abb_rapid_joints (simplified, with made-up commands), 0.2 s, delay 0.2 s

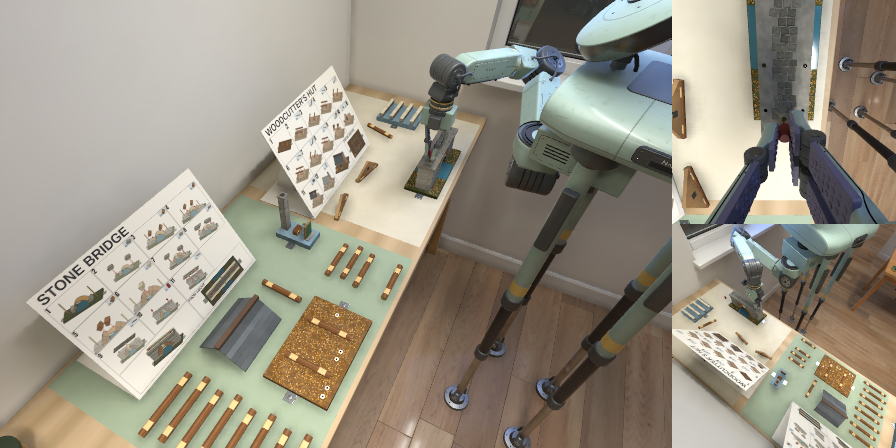R joints 68 106 -60 136 -57 97 148, 503 32 146, 0 1 -100, -96 -29 0, 10. Torso joints 590. Base. Camera 8 957 887, 48 -50 -72, -72 -69 0
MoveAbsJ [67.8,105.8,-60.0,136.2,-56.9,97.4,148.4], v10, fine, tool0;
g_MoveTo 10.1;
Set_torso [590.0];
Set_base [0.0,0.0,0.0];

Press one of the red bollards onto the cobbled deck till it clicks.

MoveAbsJ [68.0,105.7,-60.1,136.3,-57.3,97.5,148.2], v10, fine, tool0;
g_MoveTo 0.0;
Set_base [0.0,0.1,0.0];
